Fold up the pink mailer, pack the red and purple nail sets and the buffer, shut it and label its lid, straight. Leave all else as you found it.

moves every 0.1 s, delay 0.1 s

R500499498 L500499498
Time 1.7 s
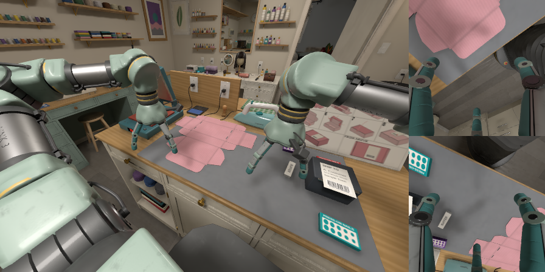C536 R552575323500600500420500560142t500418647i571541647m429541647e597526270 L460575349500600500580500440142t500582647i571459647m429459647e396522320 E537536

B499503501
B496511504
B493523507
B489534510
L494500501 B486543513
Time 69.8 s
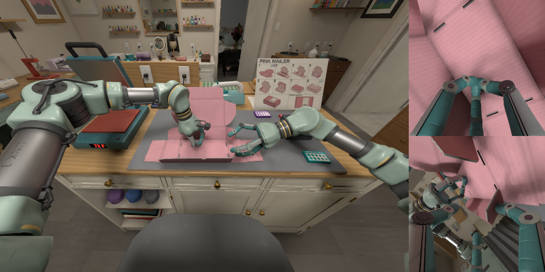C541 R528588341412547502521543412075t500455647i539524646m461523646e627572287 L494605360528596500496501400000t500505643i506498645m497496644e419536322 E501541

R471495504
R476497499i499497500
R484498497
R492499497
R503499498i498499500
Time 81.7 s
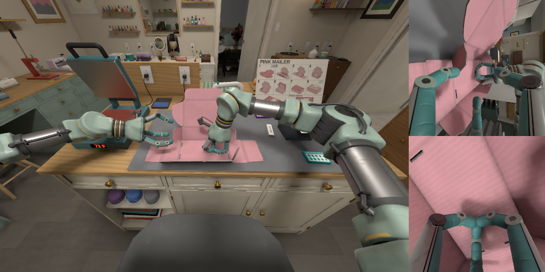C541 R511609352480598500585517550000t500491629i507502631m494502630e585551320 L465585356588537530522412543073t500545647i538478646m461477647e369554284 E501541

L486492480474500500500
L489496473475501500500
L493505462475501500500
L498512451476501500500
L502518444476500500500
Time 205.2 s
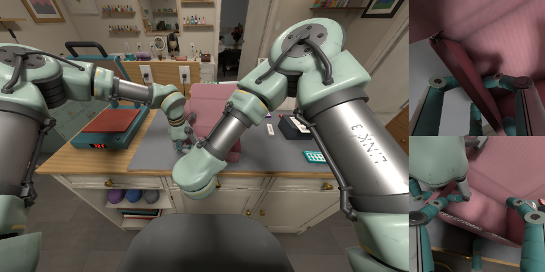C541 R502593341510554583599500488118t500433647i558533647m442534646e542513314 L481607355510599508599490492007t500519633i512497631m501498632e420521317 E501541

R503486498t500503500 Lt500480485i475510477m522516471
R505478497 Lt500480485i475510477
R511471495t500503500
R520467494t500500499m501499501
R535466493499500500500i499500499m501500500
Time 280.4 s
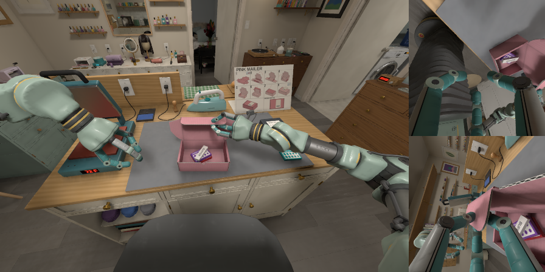C543 R512583359418517554500595470000t500490646i505502644m496504645e621578293 L446584319550586501499500600044t500530646i526485647m474485647e365533271 E499543

R501522509523501499500e485550484
R501521510521501499500
R501520510518501500500
R501516507512501500500
hold
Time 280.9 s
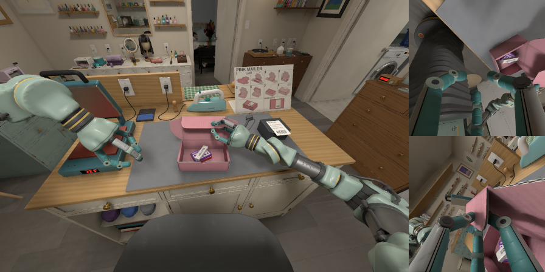C543 R512589362418498557500600503000t500490646i506501644m497505645e616597287 L446584319550586501499500600044t500530646i526485647m474485647e365533271 E499543

hold
hold
hold
R501505497t500525485i473486477m525482476
R501503495t500509496i489495494m510493494
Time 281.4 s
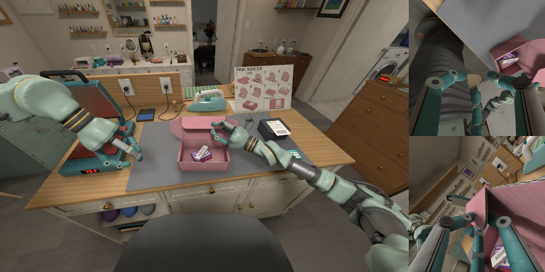C543 R512590363418493557499599511000t500490646i507501645m498505645e615600286 L446584319550586501499500600044t500530646i526485647m474485647e365533271 E499543

R501501494t500499500i501500500m499500500
R501499494i500500499m500499500e500502498
R500498495499500499500t500500499i500501499m499500499e499503498
R500498495t500503499i498500499m501499499e499504497
R502498490t500498499i503503500m496502499e501506493
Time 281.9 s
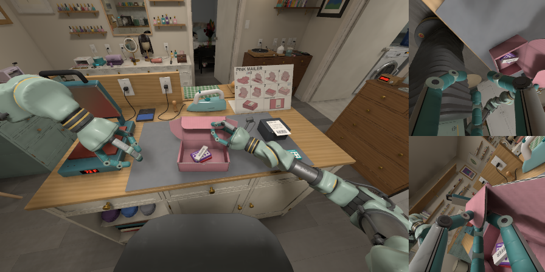C543 R512590361418495557500600509005t500486647i509501645m496507646e615601285 L446584319550586501499500600044t500530646i526485647m474485647e365533270 E499543

R506497483i503504501m494502500e504507488
R513494476494500500500t500488498i511509501m485506500
R521491472489500500500t500482498i515511501m481508501
R527488477483500500500t500482498
R530487484479500500500t500487498i509506501m490504501
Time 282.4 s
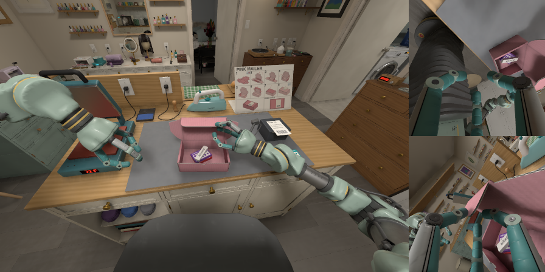C543 R516588354418499558500600502035t500469646i520511646m481513646e619602279 L446584319550586501499500600044t500530646i526485647m474485647e365533270 E499543

R530486491477500500500t500498500
R530487494475500500500t500506501
R530487495475500500500t500508502
R530487496475500499500
R527487496478500499500
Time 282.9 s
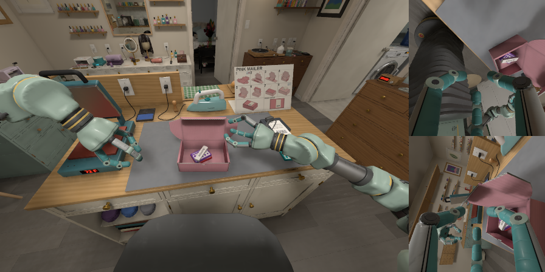C543 R528584350418518555500595469045t500468646i526515647m474515646e630585275 L446584319550586501499500600044t500530646i526485647m474485647e365533270 E499543

R523488496481500500500
R515492497487499500500
hold
hold
hold
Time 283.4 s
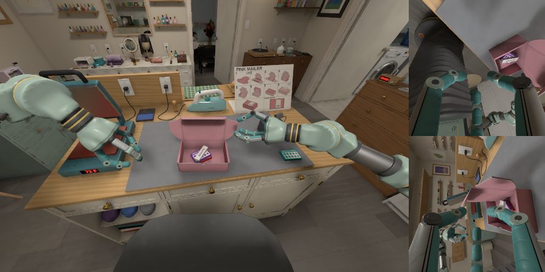C543 R536581350418529550500586450044t500470647i526515647m474515646e635574273 L446584319550586501499500600044t500530646i526485647m474485647e365533270 E499543

hold
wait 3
R498499498
hold
hold
hold
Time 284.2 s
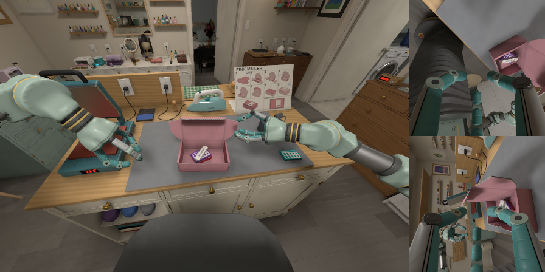C543 R535581350418529549500586450044t500470647i526515647m474515646e635574274 L446584319550586501499500600044t500530646i526485647m474485647e365533270 E499543

hold
R502498502495501499500 L501498504500500499500
R505497506489501498500t500501500i499500500 L502498510500500498500i499501500m501500500
R508497511482502498500m500499500 L503497519499500497500t500499500i499500500
R509497513479502497500 L503497526499500496500t500501500
R510497514477502497500t500501500m501499500 L504496534499500495500t500497499i495503498m504503498
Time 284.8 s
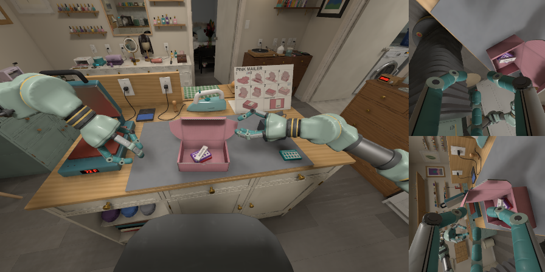C543 R537581352419537546501579439043t500470647i525515647m474515646e634572276 L446584323552585500499500600043t500530646i525485647m475485646e366533272 E499543

R510497514476502496500m500501500 L505496540499500494500t500498500i499501500m501501500
R510496514476502496500t500504499i495497499m504498499 L505496544499500493500t500496499i495503498m505503498
R510496514476502496500t500501500i499499500m501499500 L506495546499500493500t500499501i501499501m499500501
R510496514476502496500t500504499i495497499m504497499 L506495547499500493500t500497499i495503499m504502499e522500533
R510497514476502496500t500499500i500500501m499501500 L506495547499500493500t500500501i501499501m499499501
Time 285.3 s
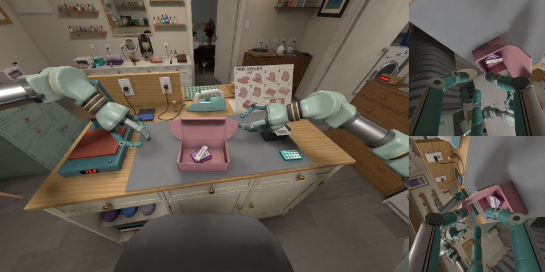C543 R541581358423554533502555416038t500473646i523513646m476513646e630567284 L448582340559581498499503600036t500527646i522487646m478487646e371533282 E499543

R510497514476501496500t500500501i501501500m500500501 L506495547499500493500t500497499i496502499m503502499
R510497515476502496500t500499500i501500500 L507496547498500493500t500502501i502499501m498499501
R510497515476502496500i501500500 L508497546499500493500t500500501m499500501
R509497515477502496500t500501500i499500500m501500500 L510500544499500493500
R508499514477502496500 L516507535499500494500t500499500
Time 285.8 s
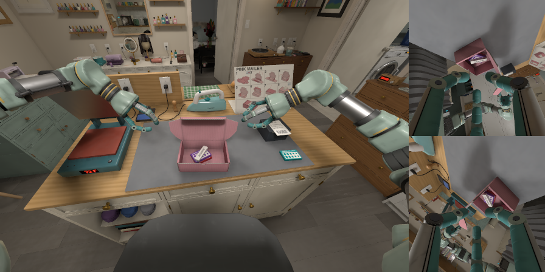C543 R545581364426566514502523403038t500473646i523513646m476513647e623561294 L452581359567574496500506600035t500527647i522487647m478487646e382534296 E499543

R505502513477502497500 L522515525
R495509510480502497500 L525520514500499497500
R485518507485501498500m501499500 L524521507
R477524502491501498500 L521519502
R473527499 L518517499500500500500
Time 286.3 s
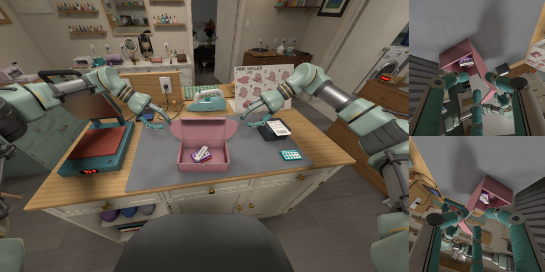C543 R545584368429570497500495400036t500474647i522513646m477513647e613557304 L460588368570571495500507600035t500526647i522487647m477487647e391539305 E499543

R475524497 L515514498
R480519497500500500500 L513511497
R488511498
L505503498
R497501498
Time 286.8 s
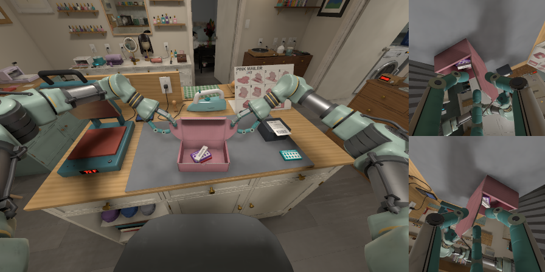C543 R537593368429570495500493400036t500474647i522513646m478513647e609562307 L466593368570571495500507600035t500526647i522487647m477487647e393542307 E499543

Rt500504500i497498500m504498500 Lt500496500i496502500m504502500
Rt500505500i496497500m505497500 Lt500495500
Rt500505500 Lt500495500i495503500m505502500
R500498499t500505500i496497500m505497500 Lt500495500i495503500m505502500
Rt500505500i496498500m505497500 Lt500495500i495503500m504503500
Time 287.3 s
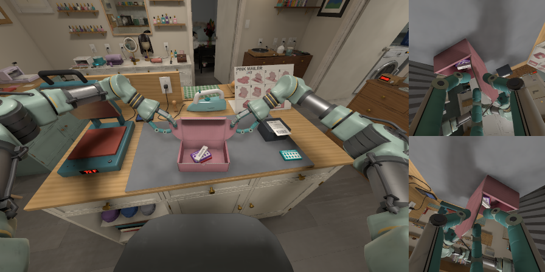C543 R536593368429570495500493400026t500479647i519511646m482510647e609562307 L466593368570571495500507600026t500521647i518489647m482489647e393543307 E499543

Rt500505500i496498500m505497500 Lt500495500i495503500m504503500
Rt500505500i496498500m505497500 Lt500495500i495503500m505503500
Rt500505500i496498500m505497500 Lt500495500i495503500m505503500
Rt500505500i496498500m505497500 Lt500495500i495503500m505503500
Rt500505500i496497500m505497500 Lt500495500i495503500m505503500
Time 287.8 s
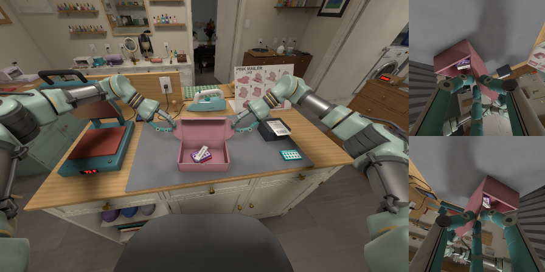C543 R536593368429570495500493400011t500487647i513508647m489506647e609562308 L466593368570571495500507600010t500513647i511494647m488493647e393543307 E499543

Rt500505500i496497500m505497500 Lt500497500i495503500m505503500
Rt500500499i495497500m506497499 Lt500500499i499501499m505503499
Rt500499499i497499500 Lt500498499i498502499
Rt500514492i485491490m516490488 Lt500485492i484510488m515509489
Rt500527484i473484476m528483475 Lt500473484i471517475m527516476
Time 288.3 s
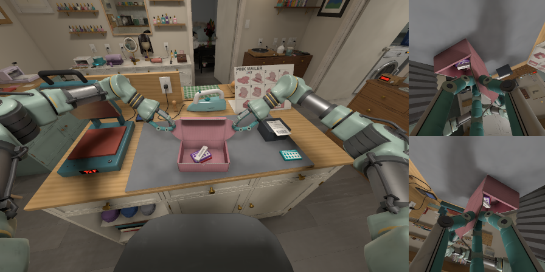C543 R536593368429570495500493400004t500488647i508505647m494504648e609562308 L466593368570571495500507600003t500512647i508495647m493496647e393543307 E499543

Rt500534476i465480463m536478460 Lt500467475i464522462m535521463
Rt500531477i466480465m535479462 Lt500468476i464521463m534521465
Ri467480466 Lt500470477m534521464
R501499499 L499498499
Rt500530478
R501499500 L499498500
hold
R500499500 L499499500
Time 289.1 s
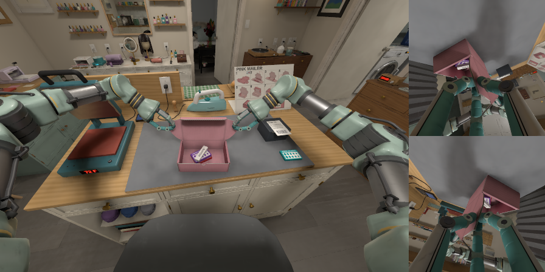C543 R536593368429570495500493400000t500492645i506504645m496504646e609562308 L466593368570571495500507600000t500508646i505496645m495496645e393543307 E499543

L499499500
R500498500
R501498500 L499498500
hold
hold
